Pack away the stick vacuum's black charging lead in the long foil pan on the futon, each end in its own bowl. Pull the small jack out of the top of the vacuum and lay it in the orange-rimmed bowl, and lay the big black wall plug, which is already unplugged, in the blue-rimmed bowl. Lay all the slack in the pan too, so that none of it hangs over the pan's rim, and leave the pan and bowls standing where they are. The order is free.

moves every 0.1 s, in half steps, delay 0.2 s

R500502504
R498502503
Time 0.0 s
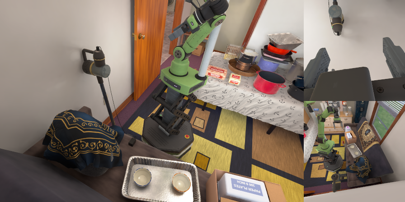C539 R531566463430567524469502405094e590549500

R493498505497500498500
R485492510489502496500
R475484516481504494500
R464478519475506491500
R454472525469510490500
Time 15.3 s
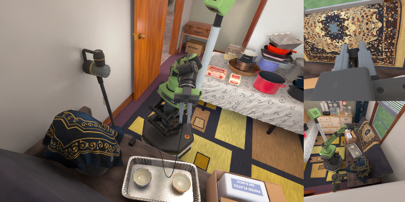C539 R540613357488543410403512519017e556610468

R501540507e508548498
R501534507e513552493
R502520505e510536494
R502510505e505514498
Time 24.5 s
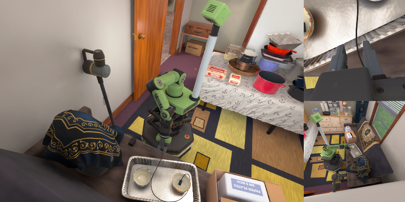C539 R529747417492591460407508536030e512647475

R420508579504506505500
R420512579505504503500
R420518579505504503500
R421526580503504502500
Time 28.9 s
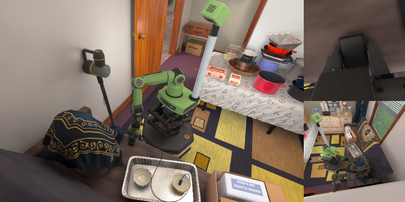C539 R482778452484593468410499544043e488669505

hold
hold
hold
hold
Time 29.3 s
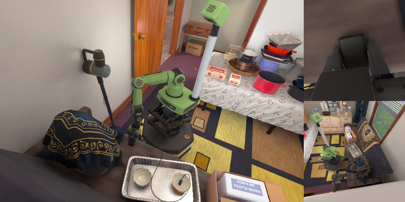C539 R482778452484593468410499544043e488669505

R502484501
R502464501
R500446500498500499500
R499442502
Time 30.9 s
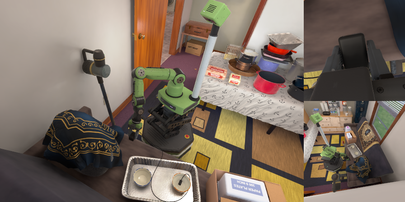C539 R485750447485593468411501545043e491645504

R523398462500504500500
R521398462501504498500
R522400460501504498500
R523402458498504499500
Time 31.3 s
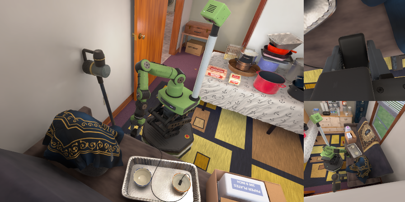C539 R489729440484594469412500547043e500629501

R527404455496504500500e541450495
R529404452494504499500e541456493
R530408446494504499500e540462490
R532410442492504498500
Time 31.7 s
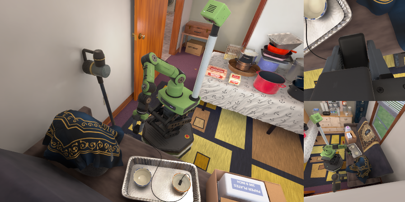C539 R494711431483593468413502550043e509619500

R536414440489504496500
R538416436486504497500
R538420432483504497500
R540422428483504497500
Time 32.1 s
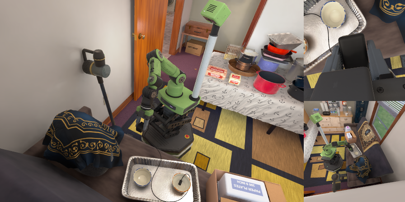C539 R500692419484591462415507552043e517613496

R542426425481504497500
R544428424480504496500
R546432420475504495500
R546434418475504495500
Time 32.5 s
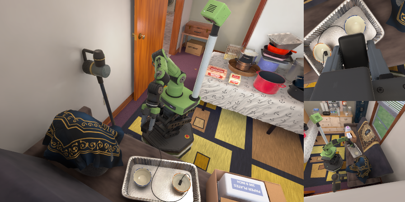C539 R509676403485587452417515553043e525612490

R546436418475506495500
R548436417475506495500
R547436419472504496500
R547436419472504496500
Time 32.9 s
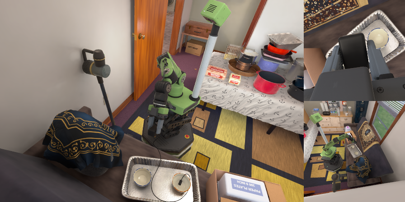C539 R519660383486577437420528553043e534614481

R544438421475504495500
R540446428478504495500
R532456447481502497500
R521468466487502499500
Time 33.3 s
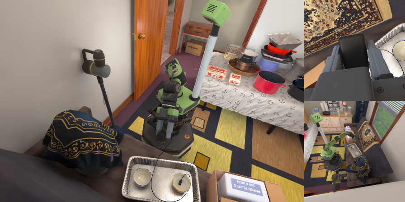C539 R527649368486567427422538550043e547621470

R510482485e532532475
Re516518488
R500500504
hold
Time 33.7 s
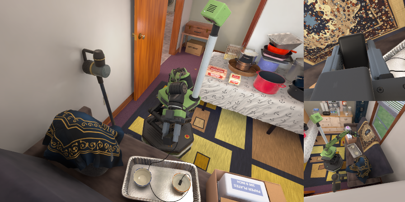C539 R531643361486561422423542547043e554627464

hold
hold
hold
hold
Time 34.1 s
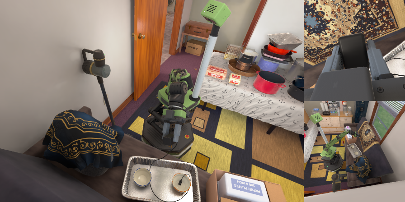C539 R531643361486561422423542547043e554628464

hold
hold
hold
hold
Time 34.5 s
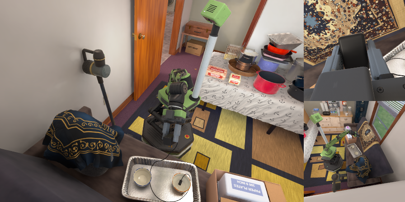C539 R531643361486561422423542548043e554628464

hold
hold
hold
hold
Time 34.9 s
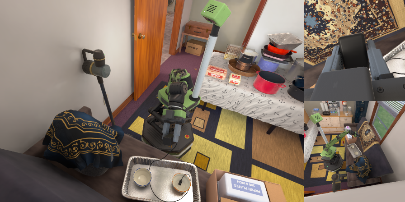C539 R531643361486561422423542548043e554628464

hold
hold
hold
hold
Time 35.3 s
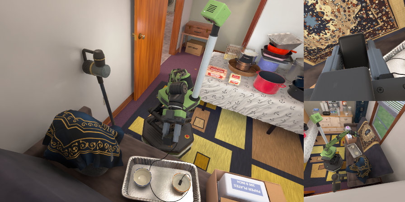C539 R531643361486561422423542548043e554628464

R496522503
R489546499
R482572492501500503500
R478588490503500504500
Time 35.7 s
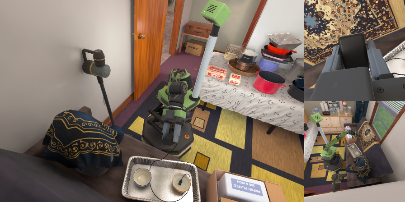C539 R531646360486561422423542548043e552628464

R476600489503502504500
R474604490503502504500
R471604491
R468604491502502501500
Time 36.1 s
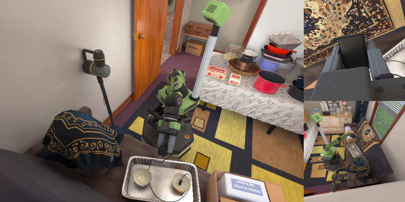C539 R526665357484562424422540549043e544633463

R465604497504504500500
R462602502504506500500
R458600509504508497500
R456598514505508496500
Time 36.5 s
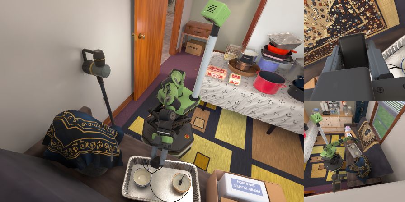C539 R519686355482564426423538552043e538644461

R450596520505510496500
R450594525506514494500
R453594536508516493500e480550498
R461592542511514492500e481546501
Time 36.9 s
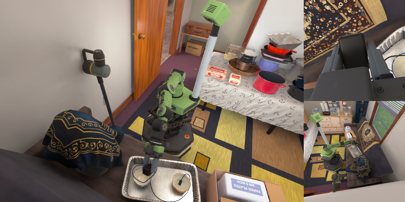C539 R508709359478568430429538559043e533655460

R474592552516514493500
R489590558520514493500
R505586565523514495500
R518580571526514494500
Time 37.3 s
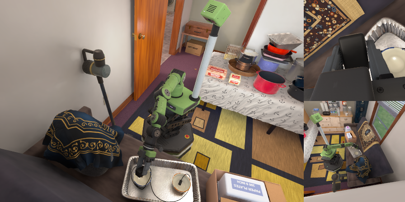C539 R502726367475575438437536569043e529663461

R526570574526512494500
R528564568526510494500
R525550555521508496500
R517534539514506496500
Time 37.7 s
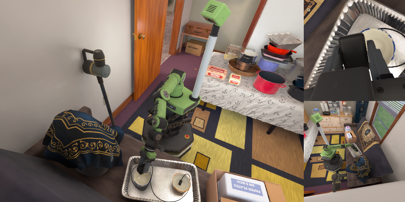C539 R506742381474586455445525580043e529665461

R506516522508504498500
R502506508503502499500
hold
hold
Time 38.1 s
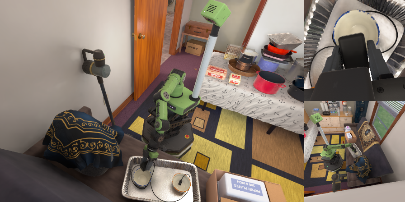C539 R509748387475590464449519584043e530666460

hold
hold
R499498502
hold
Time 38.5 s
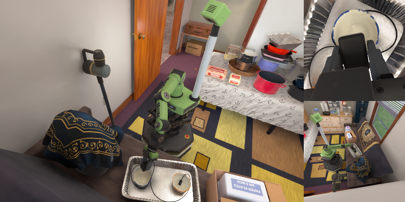C539 R509748387474590464449519584043e530666460

hold
hold
R497518498502502505500
R493536492504502514500
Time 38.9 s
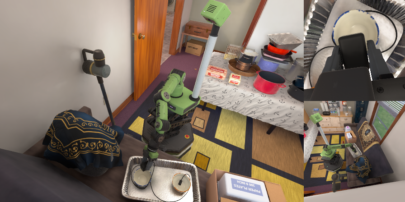C539 R509748387474590464449519584043e530666460

R492552489505504516500
R491552491503504515500
R493546492500502512500
R497538489500500509500
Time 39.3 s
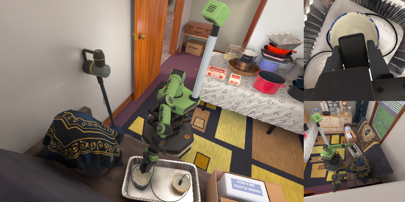C539 R507757385465588468449511586043e543679457

R499532493
R499532497
R497530498
R498526499
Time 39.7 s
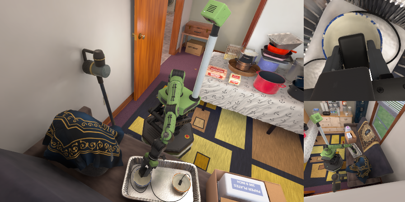C539 R507764384462587468449509586043e549692458

R499516502500500500500
hold
hold
hold
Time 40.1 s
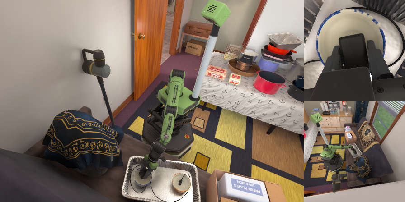C539 R507767383462587468449509585043e548695459

R496506503499500502512
hold
hold
hold
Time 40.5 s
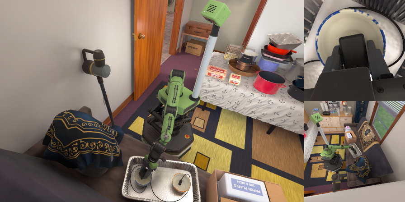C539 R507768383462587468449509585043e548695459

hold
hold
hold
hold
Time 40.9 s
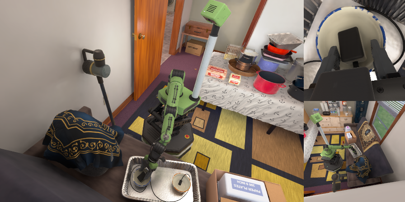C539 R506768384462587468449509585055e548695459

R499482502e499454486
R503460504e493408476
R508438507e483382477
R510430510e484384484
